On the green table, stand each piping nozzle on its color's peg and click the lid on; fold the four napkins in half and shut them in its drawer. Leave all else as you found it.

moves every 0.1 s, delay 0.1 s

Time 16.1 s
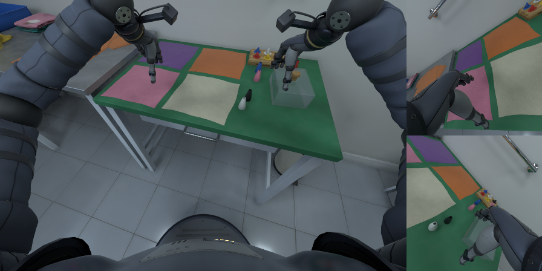C554 R560569359500600500499500600096t515488623i521606624m504606625r487607622l472604602e616561292 L461569369500600500501500400096t515512623i521394624m504394625r487393622l472396602e399557307 E499554

hold
R500497500 L500498500
R500492500e500492500 L500492500e500492500
R500484500e500484500 L500483500e500484500
R500477499e500479501 L500477499e501478500
R500477499e499480501 L500477499e501480501
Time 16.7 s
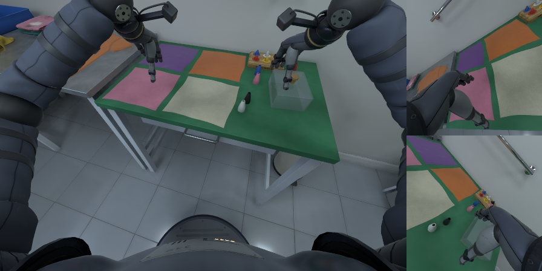C554 R561568359500600500499500600096t515488623i521606624m504606625r487607622l472604602e616561292 L461568369500600500501500400096t515512623i521394624m504394625r487393622l472396602e400556307 E499554

R500479500e499480501 L500479500e501480500
R500479500e500479500 L500480500e500479500
R500479500e500479500 L500479500e500479500
R500479500e500479500 L500479500e500479500
R500479500e500479500 L500479500e500479500
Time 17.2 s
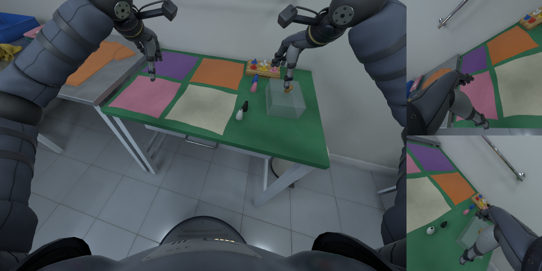C554 R561567359500600500499500600096t515488623i521606624m504606625r487607622l472604602e616562292 L461567369500600500501500400096t515512623i521394624m504394625r487393622l472396602e400557307 E499554

R500481500e500480500 L499481500e499480500
R500485500e501484499 L499485500e499484499
R500491500e501488498 L500492500e499489499
hold
hold
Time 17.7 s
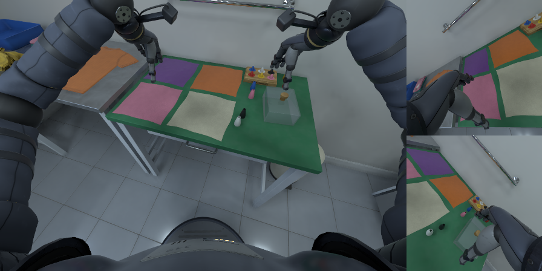C554 R561569359500600500499500600096t515488623i521606624m504606625r487607622l472604602e616562292 L461570369500600500501500400096t515512623i521394624m504394625r487393622l472396602e400558307 E499554

hold
L500498500
hold
B506500500
B519500500
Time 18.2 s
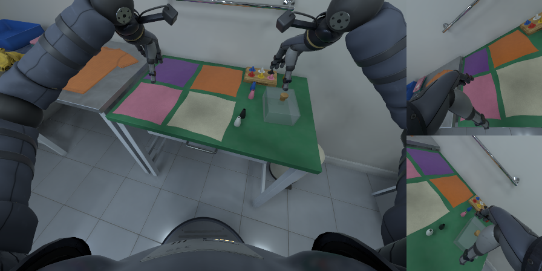C554 R561569359500600500499500600096t515488623i521606624m504606625r487607622l472604602e616562292 L461569369500600500501500400096t515512623i521394624m504394625r487393622l472396602e399557307 E499554

B534500500
B546500500
R500503504 B552500500
B552500500
B547500500
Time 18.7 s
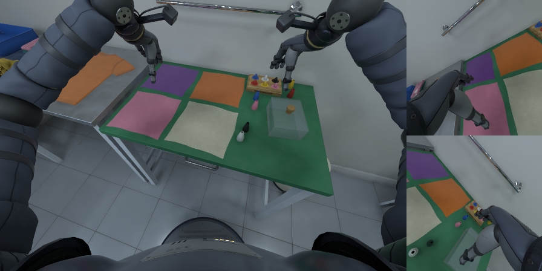C554 R561570359500600500499500600096t515488623i521606624m504606625r487607622l472604602e616562291 L461570369500600500501500400096t515512623i521394624m504394625r487393622l472396602e399557306 E499554

B536500500
B521500499
hold
hold
hold
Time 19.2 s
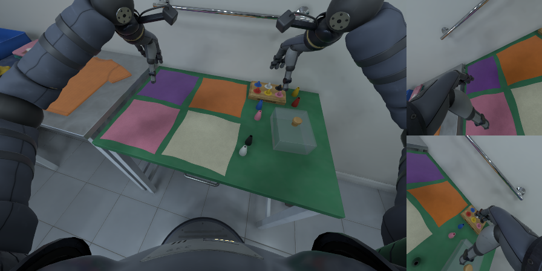C554 R561570359500600500499500600096t515488623i521606624m504606625r487607622l472604602e616562291 L461570369500600500501500400096t515512623i521394624m504394625r487393622l472396602e399557306 E499554

hold
hold
hold
Ri501500500r500494501l500499500
Ri502500500m501500500r500467498l502482507
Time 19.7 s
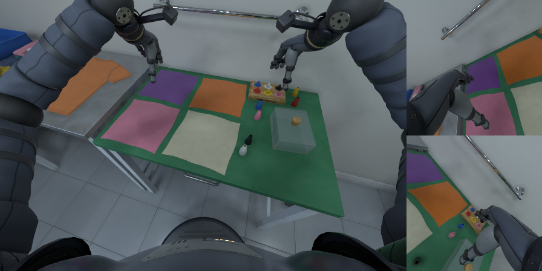C554 R561569359500600500499500600096t515488623i521606624m504606625r487607622l472604602e616562292 L461569369500600500501500400096t515512623i521394624m504394625r487393622l472396602e399557307 E499554

Rm502500500r502438474l505451500
Ri502500500m502500500r502445453l507438474
Rr503470452l505457455
Rl503485459
Rl500499480
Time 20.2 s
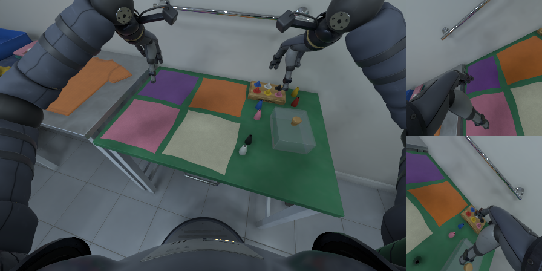C554 R561569359500600500499500600096t515488623i524605624m506606625r490540574l478538572e616562292 L461569369500600500501500400096t515512623i521394624m504394625r487393622l472396602e399557307 E499554

Rl500500494
R500501501t500507501i500490501m500492500r500501496l500500498
R501504503t500512501i500485501m500488500
R501509505500501500500t500512501i500487500m500488500
R502514508500502500500t500513500i500489500m500488500
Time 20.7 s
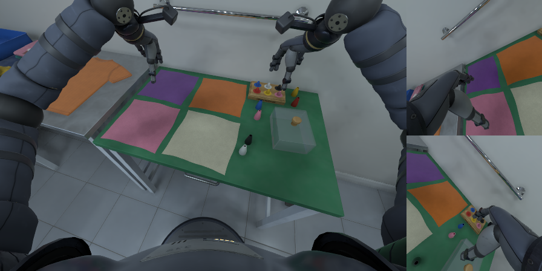C554 R561571360500600500499500600083t515497624i524593626m506597625r490540567l478539560e616562292 L461569369500600500501500400096t515512623i521394624m504394625r487393622l472396602e400557307 E499554

R502518511500502500500t500512500i500488500m500488500
R502521512500502500500t500513500i500488500m500488500
R503522513500503500500t500512500i500494500m500488500
R503523514500503500500t500504500i500495500m500495500
R503523514500503500500t500503500m500495500
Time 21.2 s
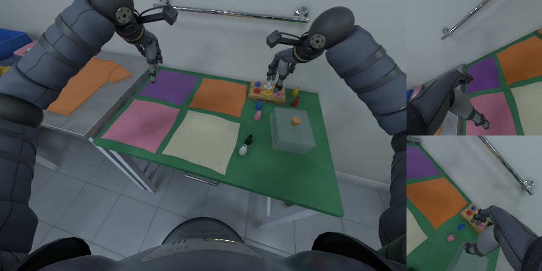C554 R562581366500600500504500600048t515515624i524578625m506579625r490540566l478539560e615566292 L461569369500600500501500400096t515512623i521394624m504394625r487393622l472396602e399557307 E499554

R503522513501503500500t500503500
R503522513501502500500t500506499i500497499m500496499r500500499l501500499
R503522513500502500500t500501500i500499500m500499500r501500500l501500500
R503522514500503500500t500501500
R503523513500503500500t500499500
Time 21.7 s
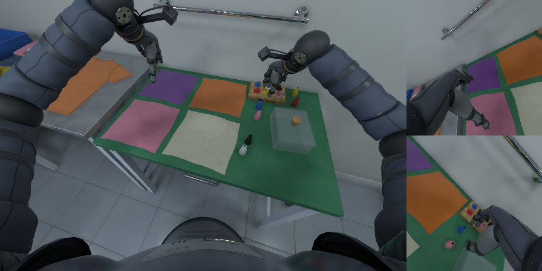C554 R564594374500600500509500600041t515519624i524574625m506575625r490540566l479539559e613571292 L461569369500600500501500400096t515512623i521394624m504394625r487393622l472396602e399557307 E499554

R503523513501503500500
R503522513501503500500r499500500
R503521513
R503519512500502499500
R502516509500502500500e496502503
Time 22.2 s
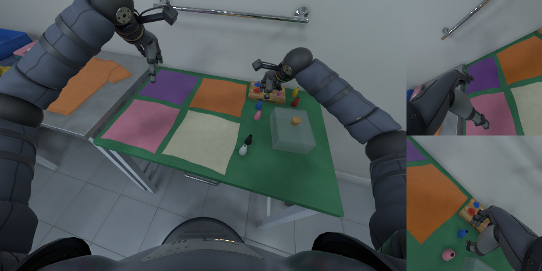C554 R566607382500600500514500599042t515518624i524575625m506575625r490540566l479539560e609577294 L461569369500600500501500400096t515512623i521394624m504394625r487393622l472396602e399557307 E499554

R501510506
R501504503501501500500
R500502501
hold
R500500500
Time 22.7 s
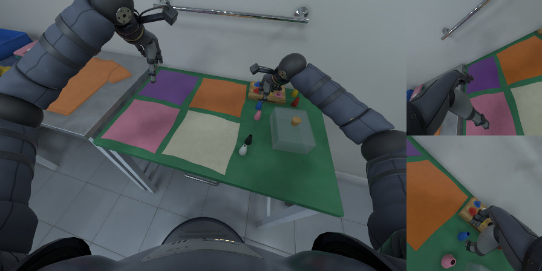C554 R566610384500600500516500599042t515518624i524575625m506575625r490540566l479539560e609577294 L461569369500600500501500400096t515512623i521394624m504394625r487393622l472396602e399557307 E499554

hold
R500501500i500499500
R500503500t500505500i500497500m500497500r500500499l500500499
R500506500t500502500r501500500l500501500
R500509499t500502500m500499500r501500500
R500511499t500506499i499496499m500497499r500500499l500500499
R500512500t500499500i500499500m500499500r499500500l500499500
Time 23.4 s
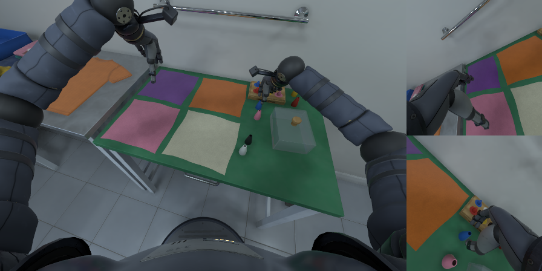C554 R566613384500600500516500599036t515521624i524572625m506573625r491540566l479539560e609578294 L461569369500600500501500400096t515512623i521394624m504394625r487393622l472396602e399557307 E499554

R500512500t500503500i500498500m500497500r499500499l500500499
R500511500t500499500i500501500m501500500r500500501l500500501
R500509500t500505500i500498500m500498500r500500499l500500499
R500507499t500499500i500501500m500501500r500500501l500500501
R500505499
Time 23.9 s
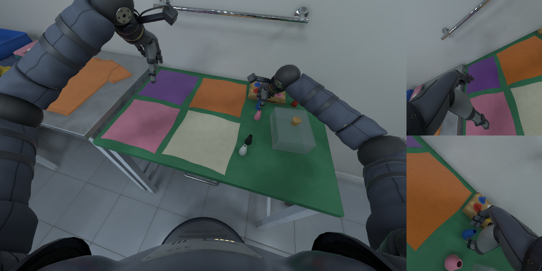C554 R566619384500600500515500599031t515524624i524570625m506571625r490540566l478539559e608581293 L461569369500600500501500400096t515512623i521394624m504394625r487393622l472396602e399557307 E499554

Rm500501500
hold
Rt500502500i500497500m500497500l501500500
Rt500503500i500496500m500495500
Ri500496500
Rt500503500i500496500m500495500
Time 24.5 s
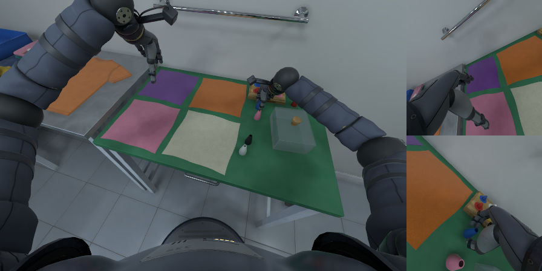C554 R566620383500600500516500599029t515524624i524568625m506569625r490540566l479539560e608581293 L461569369500600500501500400096t515512623i521394624m504394625r487393622l472396602e399557307 E499554

Ri500496500m500495500
Rt500503500i500496500m500495500
Ri500495500m500495500
Rt500503500i500495500m500495500
Rt500503500i500495500m500495500
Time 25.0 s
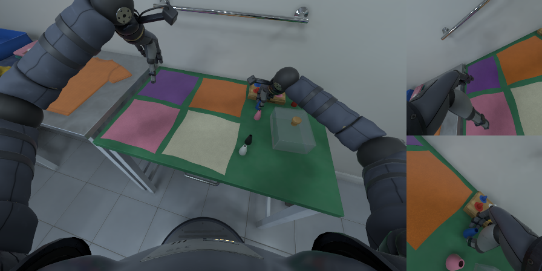C554 R566620383500600500516500599018t515528624i524561625m506561625r490540566l479539560e608581293 L461569369500600500501500400096t515512623i521394624m504394625r487393622l472396602e399557307 E499554

Rt499500500i500499500m500499500
R500500500t500505499i499499499m500499499r500500499l500500499
Rt501509498i499497499m500497498r500500497l500500497
Rt501511497i499496498m500496497l501500497
Ri499495498r500500497
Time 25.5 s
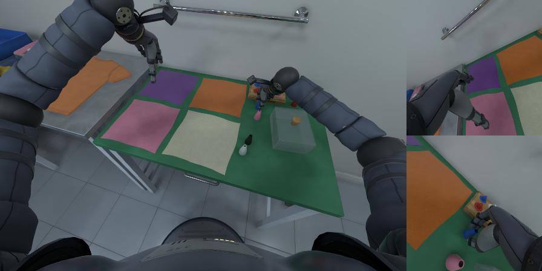C554 R566620384500600500516500599015t515529624i523560625m506559625r490540564l479539558e608581293 L461569369500600500501500400096t515512623i521394624m504394625r487393622l472396602e399557307 E499554

Rt501511497i499494498m500493497r500500497l501501497
hold
Rr500500497l500500498
Rm499493498r500500497l500500498
hold
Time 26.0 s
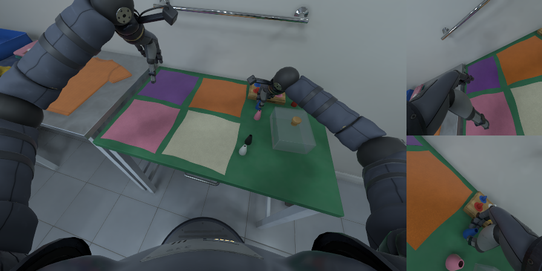C554 R566620384500600500516500599015t515530624i523560625m507559625r490540561l479540555e608581293 L461569369500600500501500400096t515512623i521394624m504394625r487393622l472396602e399557307 E499554

R500500500r500501497l500501498
R500497500499500500500
R500493500
R500488500r500501499l500501499
R500484500
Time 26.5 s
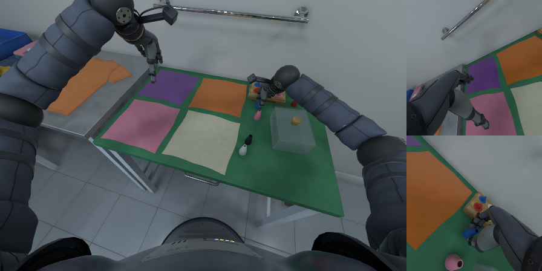C554 R566619384500600500516500599014t515530624i523560625m506558626r490541557l478541552e608581293 L461569369500600500501500400096t515512623i521394624m504394625r487393622l472396602e399557307 E499554

R500479500
R500475500r499501499
R500473504
R501473510
R502480518
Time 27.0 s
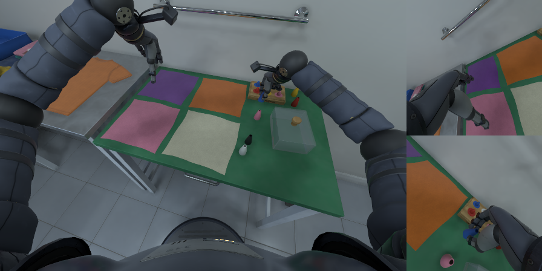C554 R566607384500600500516500599014t515530624i523559625m506558626r490542556l478542551e608576295 L461569369500600500501500400096t515512623i521394624m504394625r487393622l472396602e399557307 E499554

R503488525
R503495529
R504498530e482490516
R504500530
R505500531
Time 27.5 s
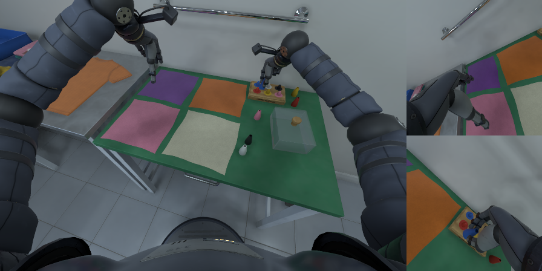C554 R569601399500600499516501599014t515530624i523559625m506558626r490542556l478542551e597570306 L461569369500600500501500400096t515512623i521394624m504394625r487393622l472396602e399557307 E499554

R504501531
R504500531
R504501528
R503502525
R502507517
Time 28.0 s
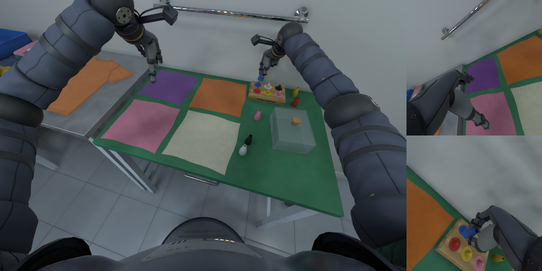C554 R571601416500600499515501599014t515530624i523559625m506558626r490542556l478542551e581563315 L461569369500600500501500400096t515512623i521394624m504394625r487393622l472396602e400557307 E499554

R501511510
R502511505
R501507501
R500504500
hold
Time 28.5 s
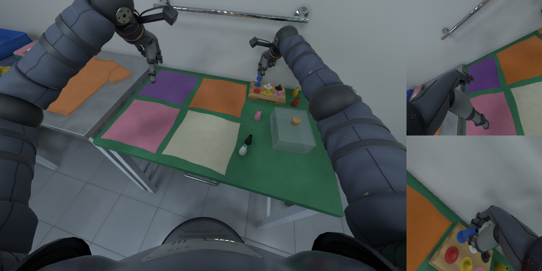C554 R571606420500600499516501599014t515530624i523559625m506558626r490542556l478542551e576562316 L461569369500600500501500400096t515512623i521394624m504394625r487393622l472396602e399557307 E499554

hold
hold
R500502499
R500504499
R500504499
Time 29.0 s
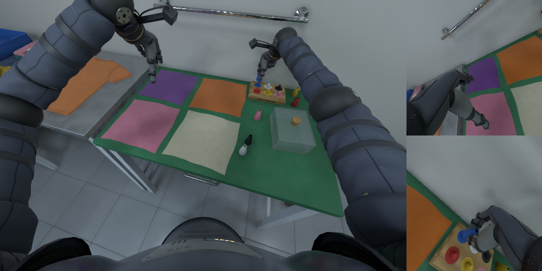C554 R571607420500600500516500599014t515530624i523559625m506558626r490542556l478542551e576563316 L461569369500600500501500400096t515512623i521394624m504394625r487393622l472396602e399557307 E499554

R500504499
R500505499
R500505499
R500504499
R500504500
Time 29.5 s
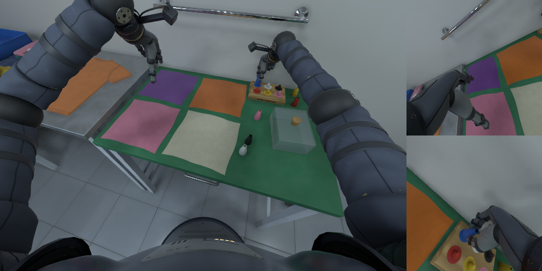C554 R571609419500600500516500599014t515530624i523559625m506558626r490542556l478542551e577565316 L461569369500600500501500400096t515512623i521394624m504394625r487393622l472396602e399557307 E499554

R500505500
R500505500
R500505500
R500505500
R499504500
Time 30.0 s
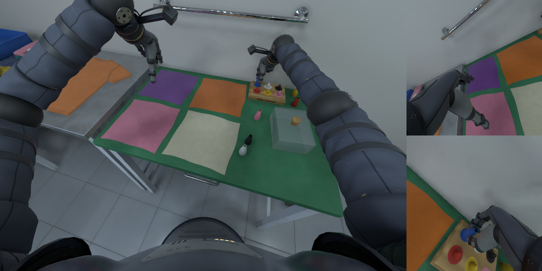C554 R572612419500600500516500599014t515530624i523559625m506558626r490542556l478542551e576566316 L461569369500600500501500400096t515512623i521394624m504394625r487393622l472396602e399557307 E499554

R499503500
hold
hold
hold
Rt500506499i500497499m500496498
Rt500501500i500499500m500499500
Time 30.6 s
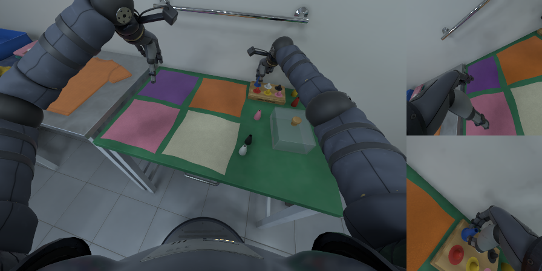C554 R571613419500600500516500599014t515530624i523559625m506558626r490542556l478542551e576566316 L461569369500600500501500400096t515512623i521394624m504394625r487393622l472396602e399557307 E499554

Rt500499500i500501500m500501500
R500500499t500498500i500503500m500503500
Rt500497500i500504500m500504500
Rt500494500i500508500m500510500r500499502l500499501
Rt500496500r500499504l501498503
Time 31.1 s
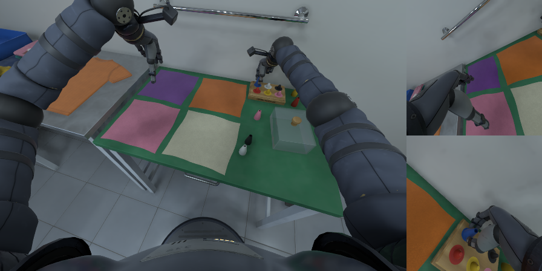C554 R571613419500600500515500599020t515527624i524562625m506561626r490542556l478542551e576566315 L461569369500600500501500400096t515512623i521394624m504394625r487393622l472396602e399557307 E499554

Rt500499500i500505500l501497504
Rr500499506l501499505
hold
Rr500500504l500500503
Rr500500502
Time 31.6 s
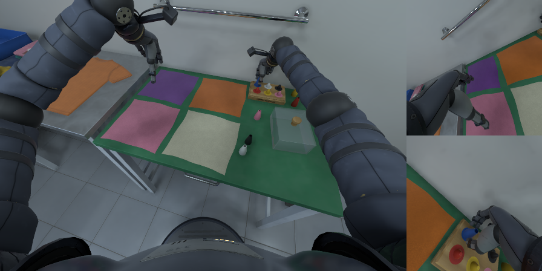C554 R571613419500600500516500599030t515524624i524569625m506570626r490540563l479539557e576566315 L461569369500600500501500400096t515512623i521394624m504394625r487393622l472396602e399557307 E499554

Rr500500502l500500502
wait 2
R500496500
R500490500
R500483500
R499478499
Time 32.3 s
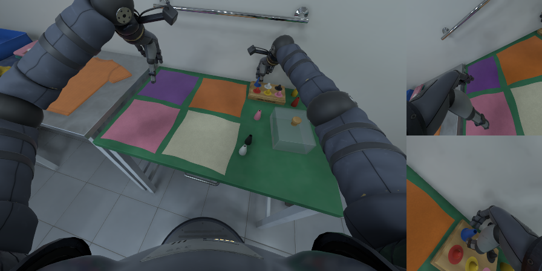C554 R571610419500600500516500599030t515524624i524569625m506570626r490540566l478539560e577565316 L461569369500600500501500400096t515512623i521394624m504394625r487393622l472396602e399557307 E499554

R498473495
R497471489500499499500t500497500i500503500m501502500
R493480479500496500500e531503488
R489491468500493500500t500498500i500502500e538512483
R487498460500492500500e538517479
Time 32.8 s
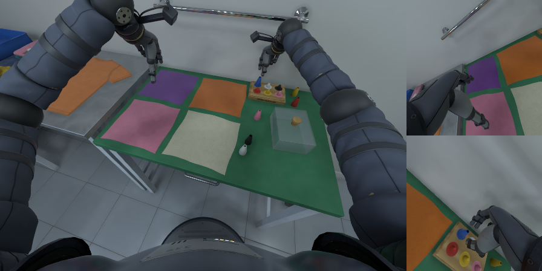C554 R569598414501600500513500599034t515522624i524571625m507571626r490540566l478539560e585564313 L461569369500600500501500400096t515512623i521394624m504394625r487393622l472396602e400557307 E499554

R486501457499492501500
R485502455499492501500
R484502455499492500500
R484502455499492500500
R485502456499492501500
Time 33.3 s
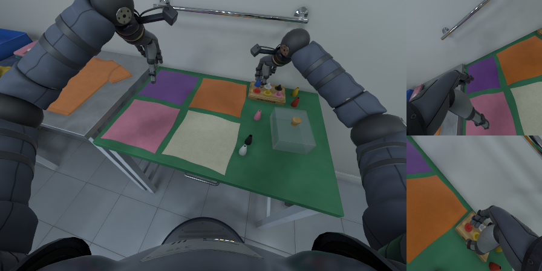C554 R561598391501600501498499600035t515522624i524572625m507572626r490540566l478539560e603572301 L461570369500600500501500400096t515512623i521394624m504394625r487393622l472396602e399557307 E499554

R485501456499492501500e520504481
R485501456499492500500e519501482
R484502455499491500500e516501483
R484502455499491501500e515501483
R485502456499492501500
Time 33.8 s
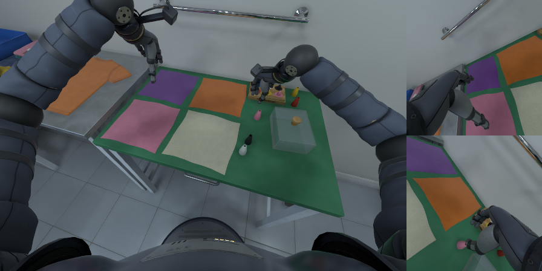C554 R553599367501600501483499599035t515522624i524572625m507572626r490540566l478539560e614574290 L461569369500600500501500400096t515512623i521394624m504394625r487393622l472396602e399557307 E499554

R485502456499492500500
R484501456499492500500
R484501457499492500500
R485501459499492500500
R488501463499492500500
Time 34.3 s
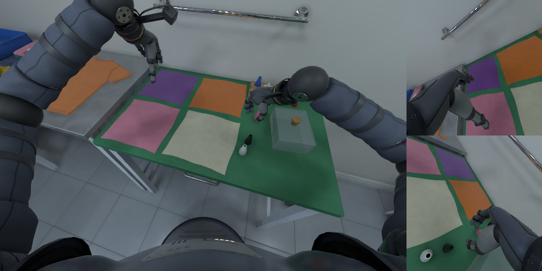C554 R544599342501600501468499595035t515522624i524572625m507572626r490540566l478539560e620575282 L461569369500600500501500400096t515512623i521394624m504394625r487393622l472396602e400557307 E499554

R490503471499493501500
R492505477499493501500
R493508481
R494513483
R495518487
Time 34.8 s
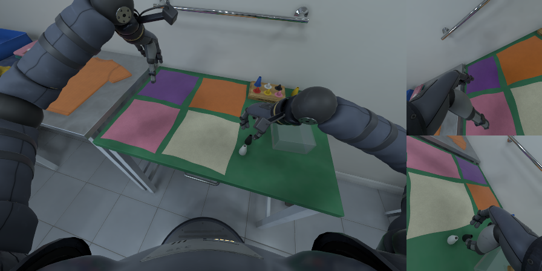C554 R538602326500600501457500590035t515522624i524572625m507572626r490540566l478539560e623576277 L461569369500600500501500400096t515512623i521394624m504394625r487393622l472396602e399557307 E499554

R497522492
R499524496
R500524498
R500523500
R500521500
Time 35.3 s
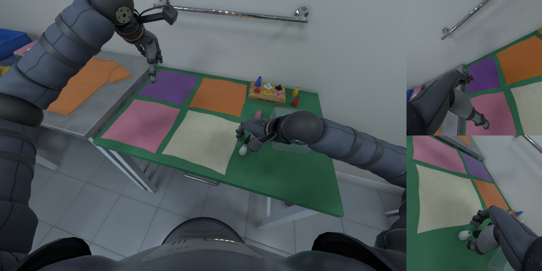C554 R537615322500600500457500590035t515522624i524572625m507572626r490540566l478539560e623581273 L461569369500600500501500400096t515512623i521394624m504394625r487393622l472396602e399557307 E499554

R500515500e501502496
R500510500
R500505500
hold
hold
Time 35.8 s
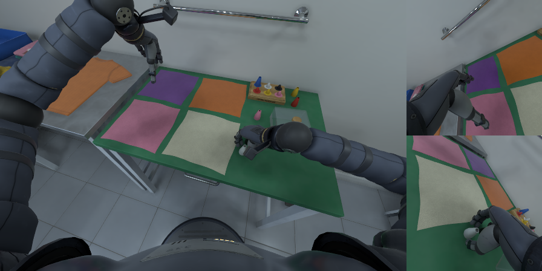C554 R537621323500600500457500590035t515522624i524572625m507572626r490540566l478539560e623582272 L461569369500600500501500400096t515512623i521394624m504394625r487393622l472396602e399557307 E499554

Rt500504500i500496500m500495499
Rt500505500i500495500m500494499
Rt500505500i500495500
Rt500504500i500495500m500495500
Rt500504500i500495500
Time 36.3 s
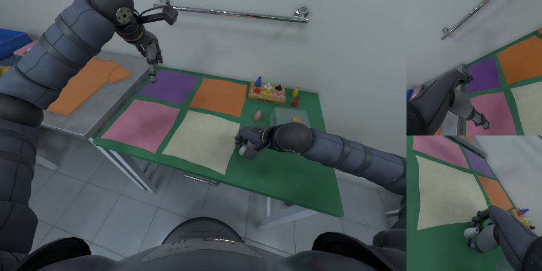C554 R537621323500600500457500590024t515527624i524566625m507565625r490540566l478539560e623582272 L461569369500600500501500400096t515512623i521394624m504394625r487393622l472396602e399557307 E499554

Rt500504500i500495500m500496500
Rt500504500i500495500m500495500
Rt500499500i500495500
Rt500503499i499498499m499499499
Rt501509498i499498499m499499499r500500498l501500498
